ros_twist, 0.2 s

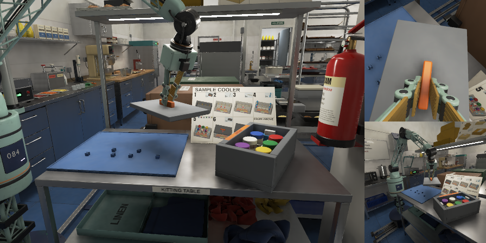R 797 165 1101, -30 29 -91, 73 69 -2, 19. Base. Camera 988 -861 1302, -12 95 -28, 99 12 -2

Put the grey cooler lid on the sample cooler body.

twist: {linear: {x: 0.209, y: -0.074, z: 0.006}, angular: {x: 0.02, y: 0.00, z: -0.72}}
gripper: {position: 0.007}
cmd_vel: {linear: {x: 0.000, y: 0.000}, angular: {z: 0.00}}
